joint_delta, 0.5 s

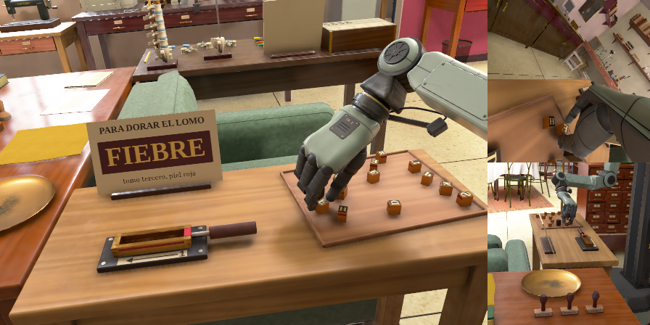R joints -10 10 89 43 -93 -102, 507 224 814, 20 16 -97, -38 92 7, 14, tips 19 32 149, 20 79 150, 8 52 90, -13 48 80. Torso joints 696. Camera -24 452 1213, 86 -15 -49, -21 -98 -7

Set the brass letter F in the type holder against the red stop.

R499499497500504497491t500506500i501494500m500500500r500500500
